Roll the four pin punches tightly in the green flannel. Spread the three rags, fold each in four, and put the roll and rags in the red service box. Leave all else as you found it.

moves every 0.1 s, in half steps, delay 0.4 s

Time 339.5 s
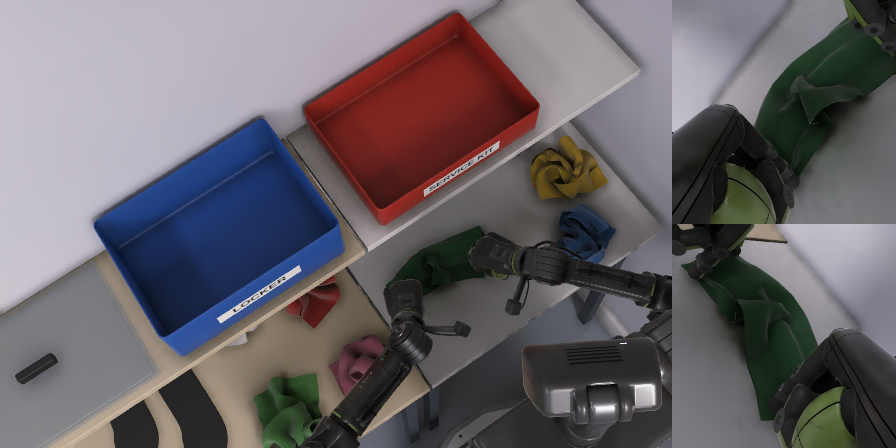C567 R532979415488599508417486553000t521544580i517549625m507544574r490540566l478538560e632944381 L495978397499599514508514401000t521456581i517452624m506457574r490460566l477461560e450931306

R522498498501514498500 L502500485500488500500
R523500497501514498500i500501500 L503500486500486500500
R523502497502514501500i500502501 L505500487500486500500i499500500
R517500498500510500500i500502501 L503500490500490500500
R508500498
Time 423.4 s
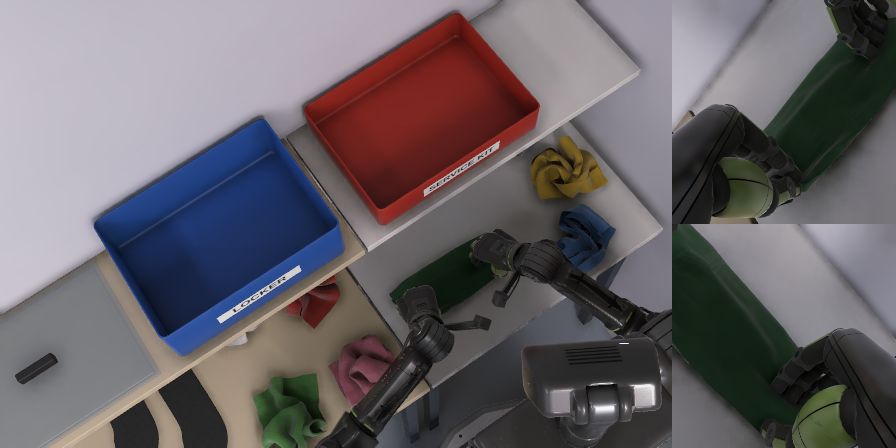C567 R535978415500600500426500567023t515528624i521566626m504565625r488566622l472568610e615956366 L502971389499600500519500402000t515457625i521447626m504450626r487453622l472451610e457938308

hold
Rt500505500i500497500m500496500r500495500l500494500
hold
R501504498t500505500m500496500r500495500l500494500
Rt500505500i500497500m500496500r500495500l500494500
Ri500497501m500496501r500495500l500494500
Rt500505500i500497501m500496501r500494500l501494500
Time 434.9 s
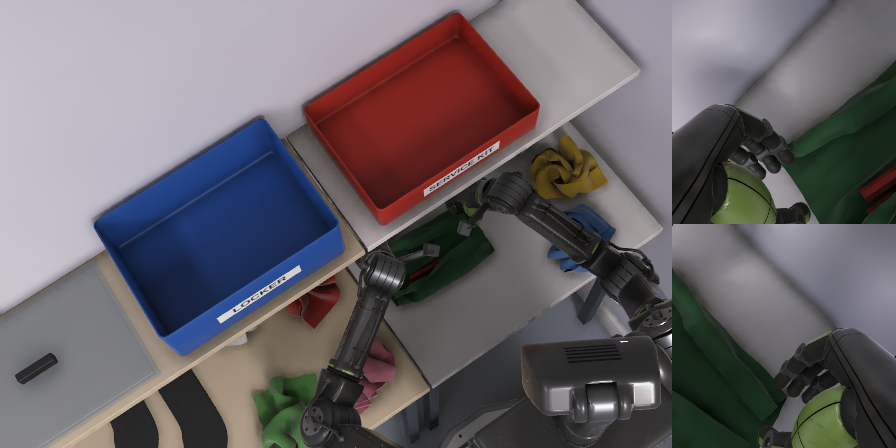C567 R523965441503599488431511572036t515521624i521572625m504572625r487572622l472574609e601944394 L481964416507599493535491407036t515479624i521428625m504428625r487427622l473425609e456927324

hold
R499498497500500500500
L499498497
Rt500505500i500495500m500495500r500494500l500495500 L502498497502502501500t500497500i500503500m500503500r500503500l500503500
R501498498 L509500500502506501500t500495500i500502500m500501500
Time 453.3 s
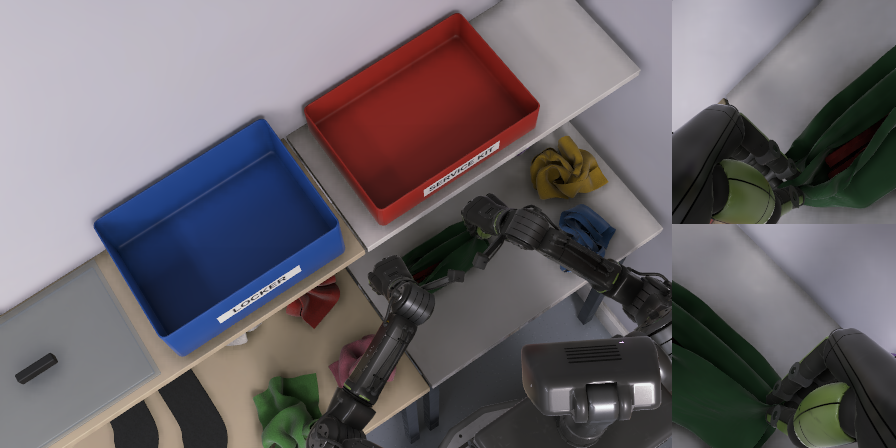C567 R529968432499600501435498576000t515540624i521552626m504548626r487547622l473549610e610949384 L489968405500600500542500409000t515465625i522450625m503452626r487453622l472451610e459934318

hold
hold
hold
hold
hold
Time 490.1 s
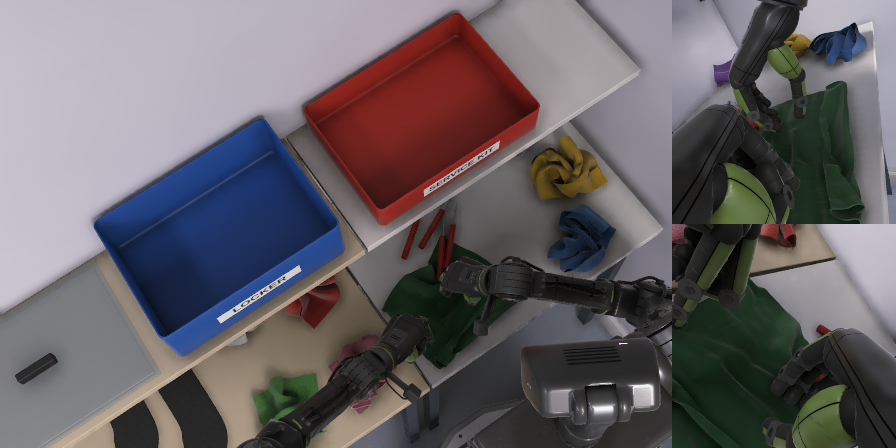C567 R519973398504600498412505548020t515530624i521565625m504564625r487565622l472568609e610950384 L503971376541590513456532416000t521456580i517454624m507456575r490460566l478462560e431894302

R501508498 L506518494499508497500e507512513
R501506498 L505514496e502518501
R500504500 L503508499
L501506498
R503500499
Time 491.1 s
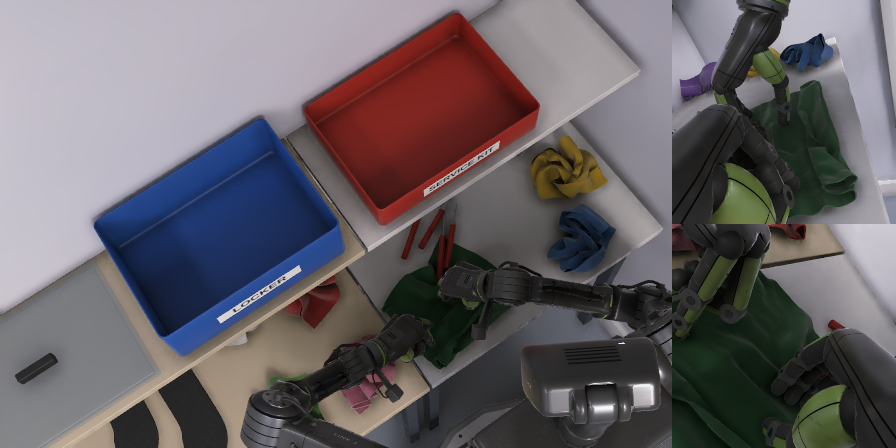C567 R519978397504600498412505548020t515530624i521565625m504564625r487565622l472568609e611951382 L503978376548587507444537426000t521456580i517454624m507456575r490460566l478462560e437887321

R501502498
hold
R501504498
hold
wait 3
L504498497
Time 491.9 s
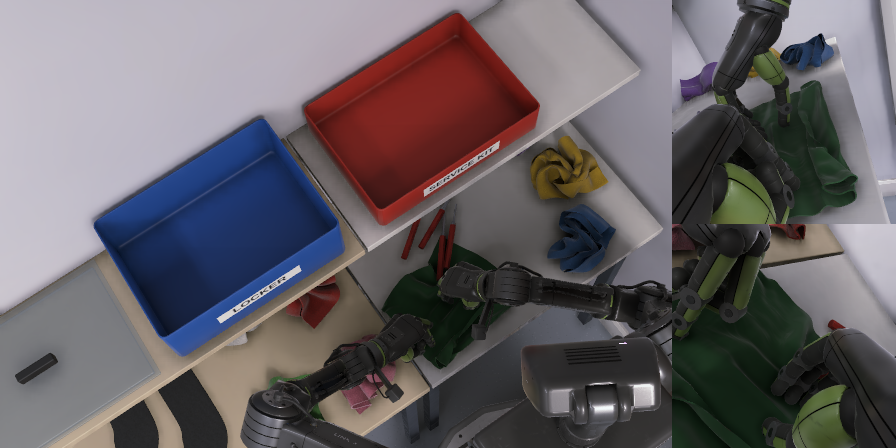C567 R519978397504600498413504548020t515530624i521564625m504564625r487565622l472568609e611951382 L503978376548587507444537426000t521456580i517454624m507456575r490460566l478462560e436887321

L506498494e494510485
L506498490
Ri501501501 L508498486
L511498485
Ri501502501 L511498485e492514477
Ri500502501 L510498487503500499500
L510498487
L510498487
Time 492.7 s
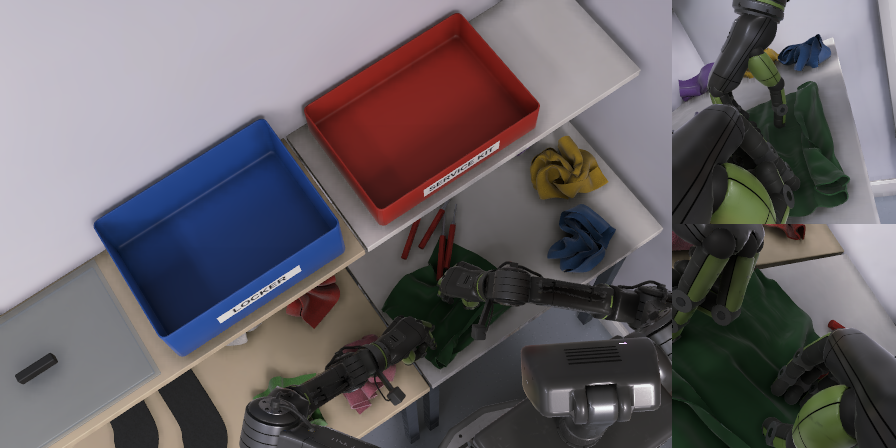C567 R519978397504600498413504548020t515530624i521564625m504564625r487565622l472568609e611951381 L504978374548587507444537426000t521456580i517454624m507456575r490460566l478462560e435889318

Ri500503500 L510500487
L509498489
L506498494
Ri500503501 L504498497
hold
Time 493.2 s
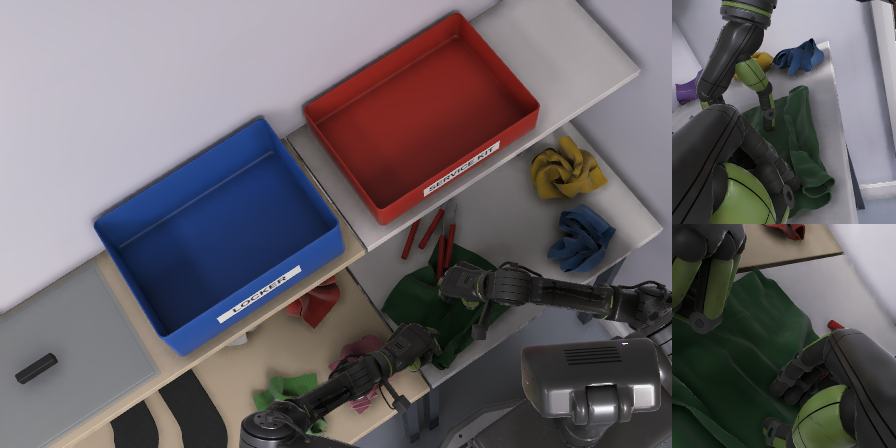C567 R519978397503600498413504548019t515530624i521564626m504564625r487565622l472568609e611951382 L506978371549587508444538426000t521456580i517454624m507456575r490460566l478462560e434892313

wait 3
L501500498
hold
Ri501504501 L503502499
L503502499
hold
Ri500504501 L501500498
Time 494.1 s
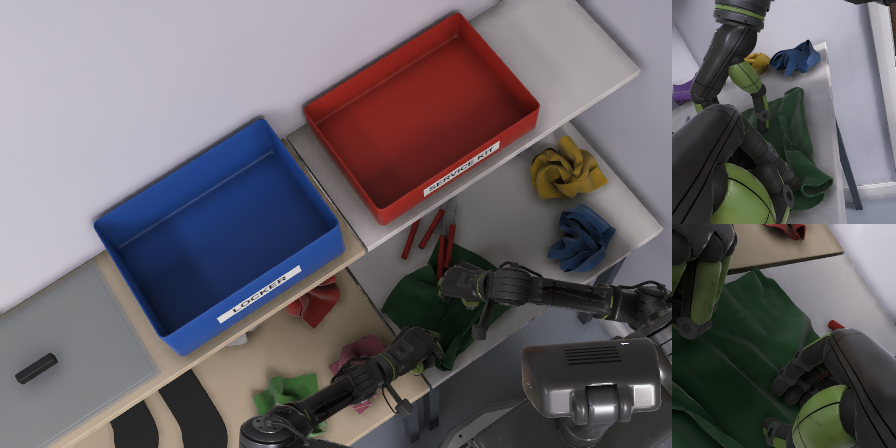C567 R519978397503600498412504548020t515530624i521564625m504564625r487565622l472568609e611951382 L508978369549587508444538426000t521456580i517454624m507456575r490460566l478462560e434893312

hold
L501500498
hold
Li500498501
hold
R503502499i500502500r500496500l500496500
R502488501r501500500l500499500
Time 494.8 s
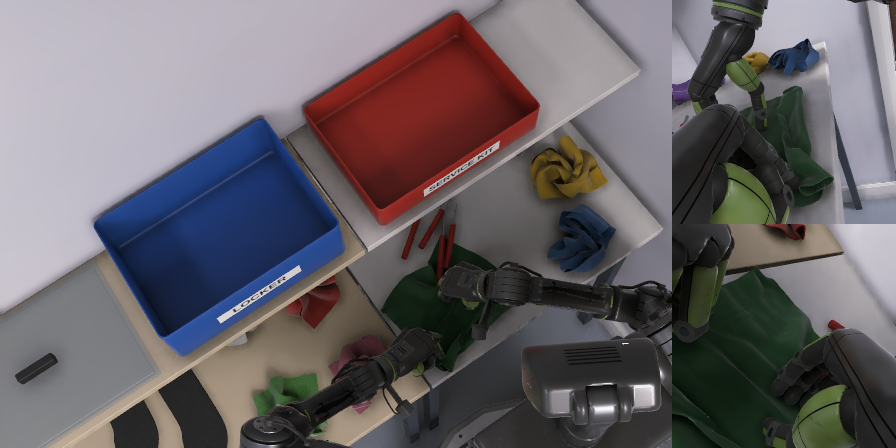C567 R519978397503600498412504548020t515530624i521564625m504564625r487565622l472568609e611951382 L508978369549587508444538426000t521456580i517454624m507456575r490460566l478462560e434893312

R499472506i500501501r500501500 Li499499500
R492460518i500499500r500502500
R486456529502498501500
R482460540502494501500
R479468550501494503500i500499500 Li500501500
R475476557501492503500
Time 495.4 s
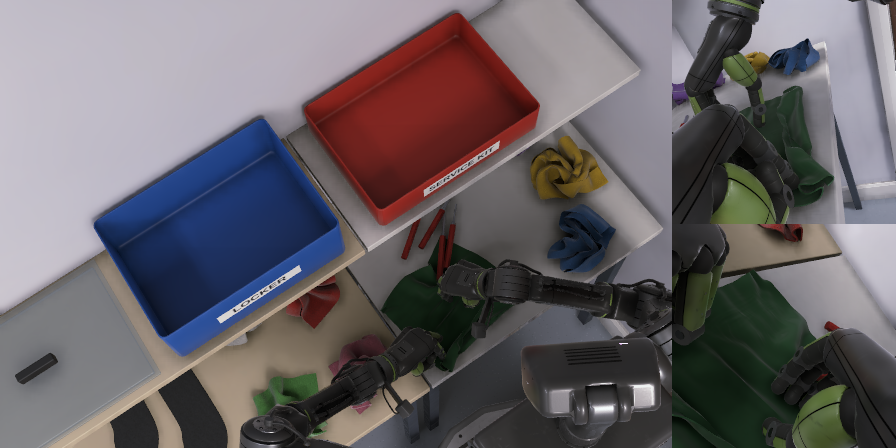C567 R519977397504600498413505548021t515530624i521566625m504564625r488563622l472565609e610951383 L508978369549587508444538426000t521456580i518452625m507456575r490460566l478462560e434893312

R471484560501492503500
R471488560501492503500
R470494559501492503500
R466500557503494504500
R464506556501494503500
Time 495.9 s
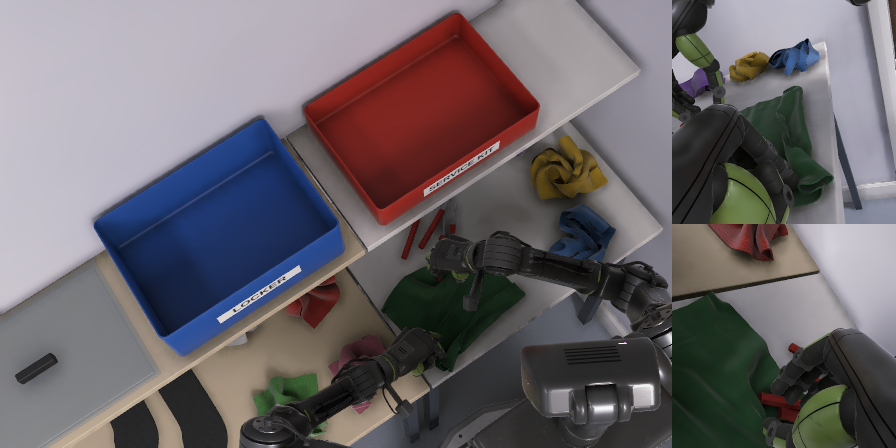C567 R514967408503600499411503545020t515529624i521564625m504564625r487565622l472566609e603946391 L508978369549587508444538426000t521456580i517452625m507456575r490460566l478462560e434893312

R464514556502494501500
R464518553502494501500
R470516541
R480510528502498501500 Li500499500
R490504513
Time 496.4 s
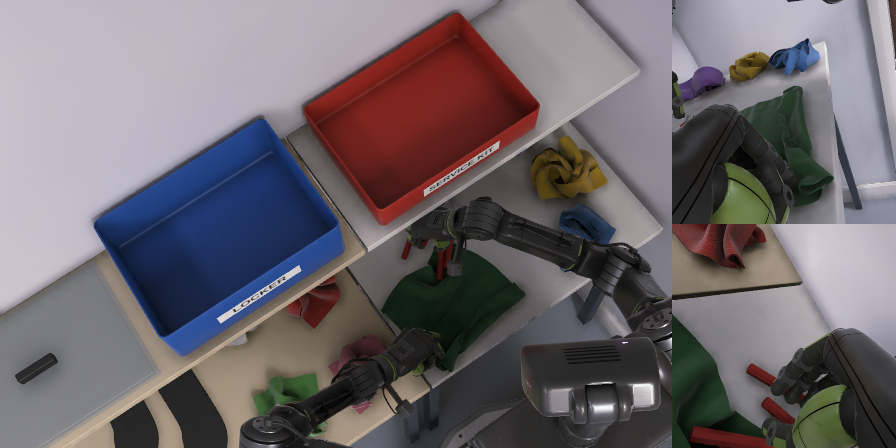C567 R503967426501600499407501538020t515530624i521564625m504564625r487565622l472566609e595941399 L508978369549587508444538426000t521456580i517452625m507456575r490460566l478462560e434893312

R498498503
hold
hold
Li499497501
hold
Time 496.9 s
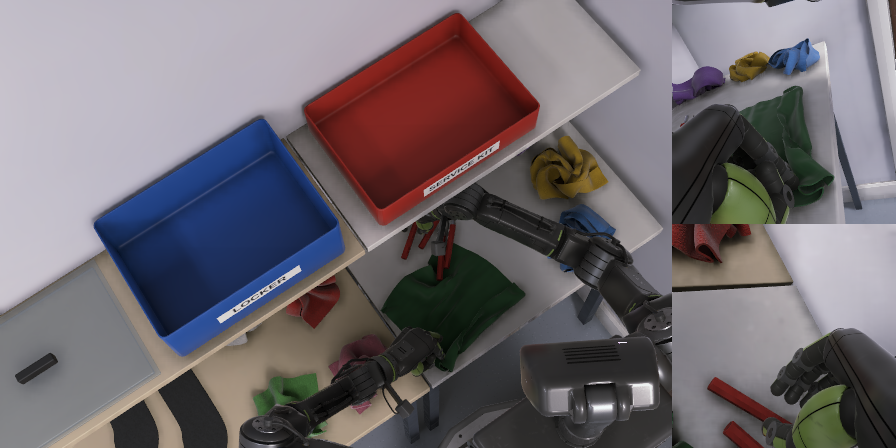C567 R496971436501600500406501534020t515530624i521564625m504564625r487565622l472566609e587937401 L508978369549587508444538426000t521456580i517453624m507456575r490460566l478462560e434893311

R501502498 Li499496501
R501506498499500502500 Li499497501
R501512498
R502516501 Li499497501
R500516500500498500500
R501514498
R501512498 Li500501500
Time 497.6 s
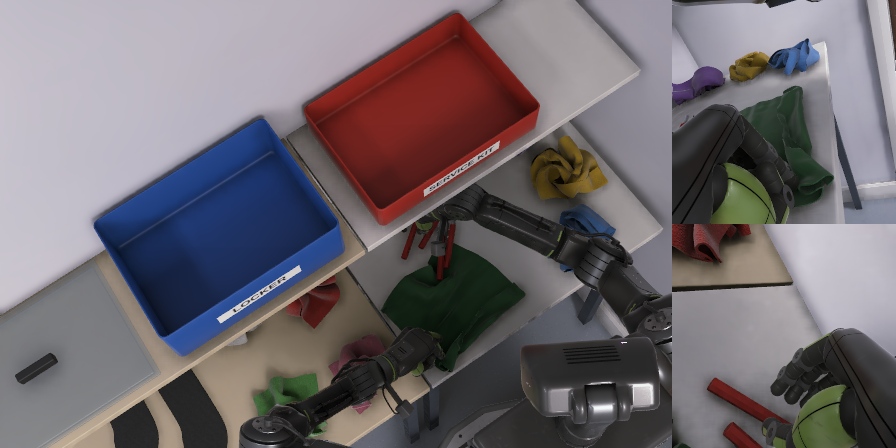C567 R496972436501600500406501534020t515530624i521564625m504564625r487565622l472566609e587937401 L508978369549587508444538426000t521456580i517453624m507456575r490460566l478462560e434893311

R503510499
R503508499
R503506499 Li500501500
hold
R501500498 Li500502499
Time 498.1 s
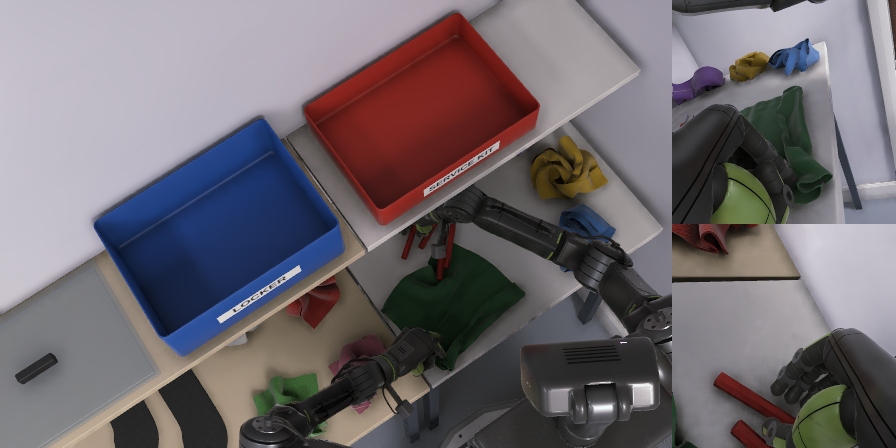C567 R496976437500600500406501534020t515530624i521564625m504564625r487565622l472566609e587938400 L508978369549587508444538426000t521456580i517450625m507456575r490460566l478462560e434894311

hold
hold
hold
Rt501500501
R503500499
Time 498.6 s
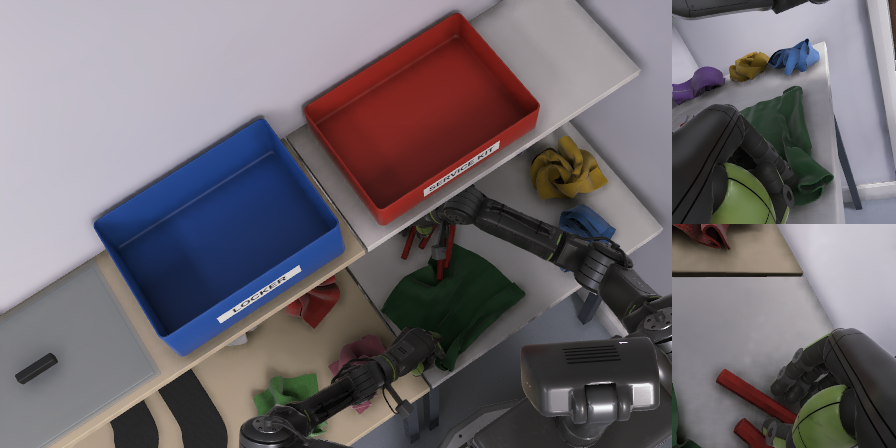C567 R496978437500600500406501534020t515530624i521564625m504564625r487565622l472566609e587939400 L508978369549587508444538426000t521456580i517452625m507456575r490460566l478462560e434894312

Li499498501
R503502499 Li499497501
R500502500
R500502500 Li499497501
Rt500500499 Li499497501
hold
Rt499500499
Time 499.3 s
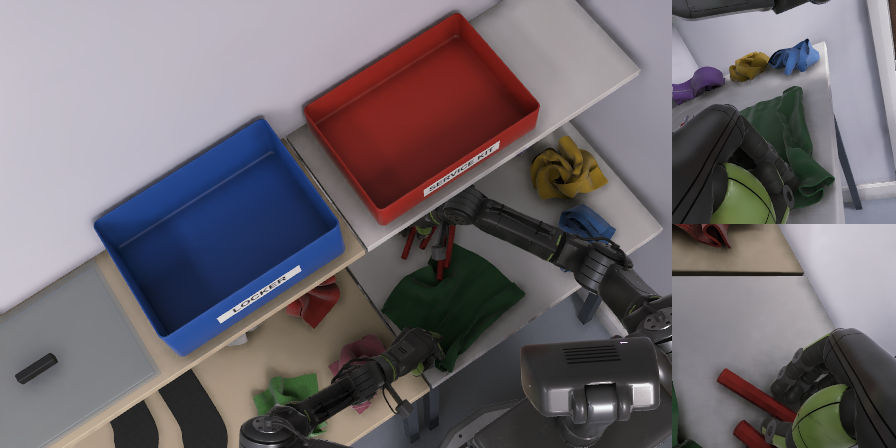C567 R496978437500600500406501534019t515530625i521564625m504564625r487565622l472566609e587939399 L508978369549587508444538426000t521456580i517454624m507456575r490460566l478462560e434894312

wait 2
Rt500504500i500495500m500496500r500494500l500495500
hold
Ri500494500m500496501r500494500l500494500 Li500501500
Rt500503501i500494500m500496501r500494500l500494500
Rt500503500i500494500m500495500r500494500l500494500
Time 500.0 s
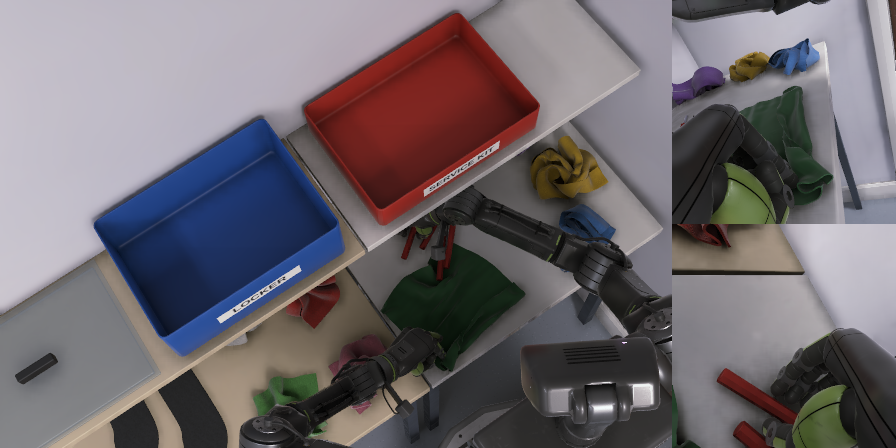C567 R495979437500600500406500534020t515529624i521564625m504564625r487565622l472566609e587939399 L508978369549587508444538426000t521456580i517451625m507456575r490460566l478462560e434893311

Rt500499500i500499499m500494499r500494500l501494500
Ri500500499m500494499r500500499l501495500 Li500501500
R504502497t500506499i500495499m500499500r500498499l500496500
Rt501515496i500491498m500500499
R503500499t502520494i499489497m500498498r501498499 Li500501500
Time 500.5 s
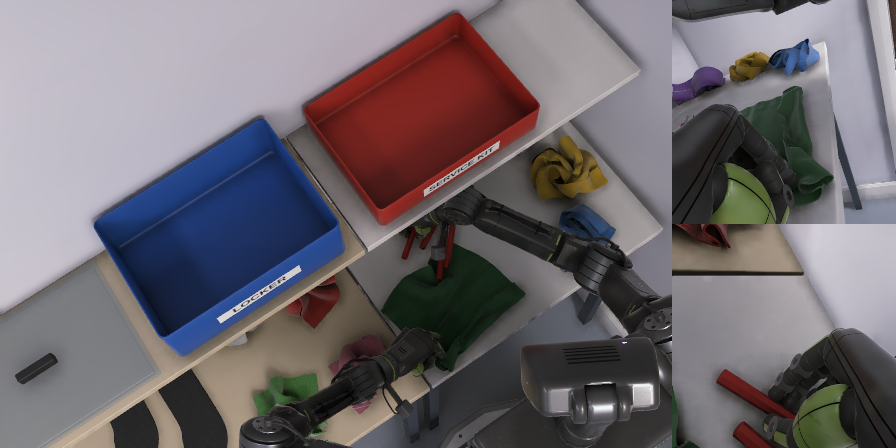C567 R495979437500600500406500534010t515533625i521557626m504558626r487556622l472558609e587939399 L508978369549587508444538426000t521456580i517451625m507456575r490460566l478462560e434894312

Rt502520493i499489496m500496498r501498499
Ri499488496
hold
hold
R501500498
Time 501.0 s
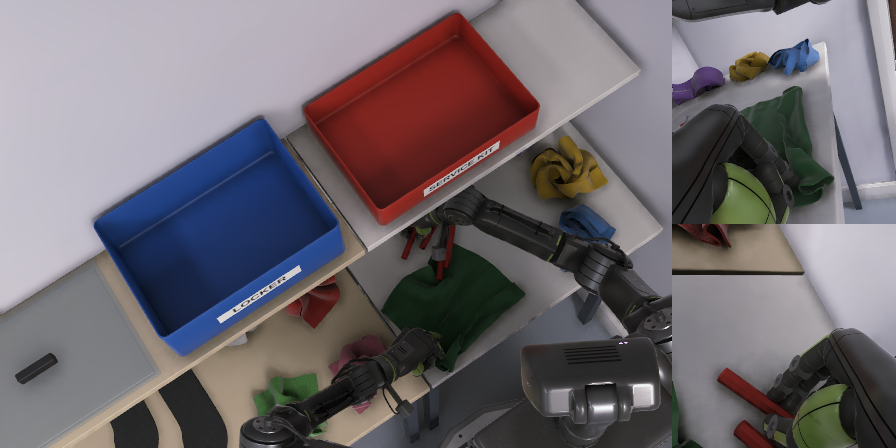C567 R496979437500600500406500534008t515533625i522556626m504556625r487554622l472552609e587939399 L508978369549587508444538426000t521456580i517453624m507456575r490460566l478462560e434894312

hold
hold
hold
hold
hold
R501496498 Li500499500
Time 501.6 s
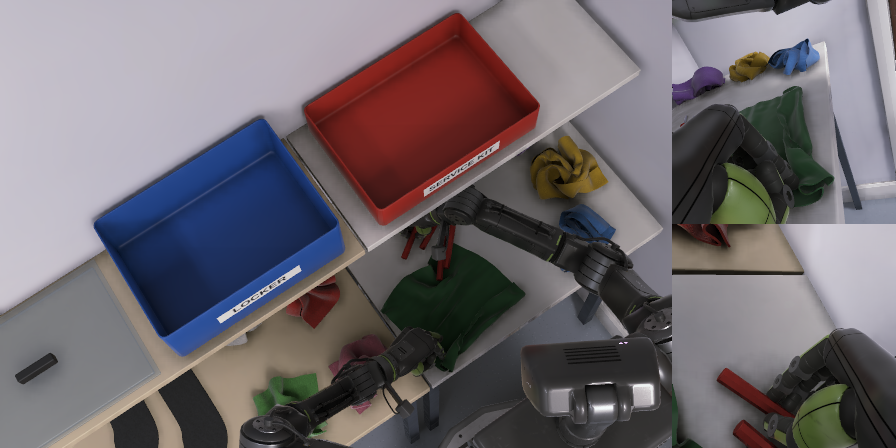C567 R496979437500600500406500534007t515534624i522556626m504556625r488553621l472552609e587939399 L508978369549587508444538426000t521456580i517452624m507456575r490460566l478462560e434893312

R501492498
R501486498501500503500i498487495r500499500
R501478498
R501478498 Li500501500
R500478500
R500482500
R500486500
hold
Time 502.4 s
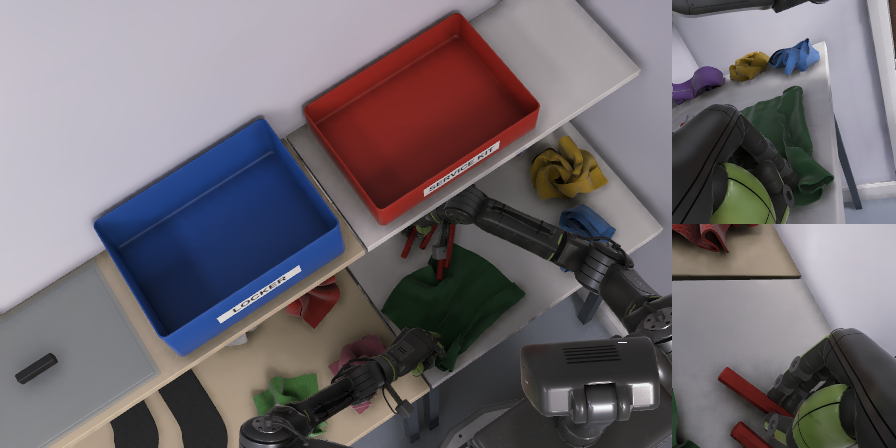C567 R496977436500600500406500534007t515534624i521556627m504556626r488553621l472552609e587939400 L508979369549587508444538426000t521456580i517451624m507456575r490460566l478462560e434894311

R501494498
hold
hold
hold
hold
